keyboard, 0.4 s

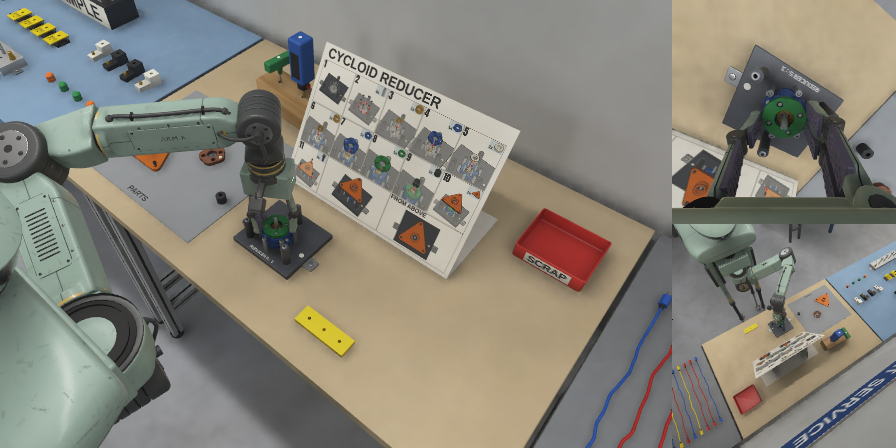R -128 767 643, 0 100 0, -98 0 19, 52. Base. Camera 831, -1 77 64, 100 2 0

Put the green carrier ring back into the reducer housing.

> z10
